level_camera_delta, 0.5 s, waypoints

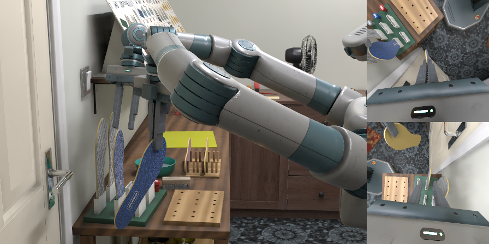R -172 357 1538, -13 93 -36, -98 -5 21, 34. L -72 364 1353, -7 100 5, 78 8 -62, 3. Base. Camera 1446, 0 22 98, 100 1 0

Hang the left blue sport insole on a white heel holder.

R580502555507505505500 L493487541512493496497 B500500500
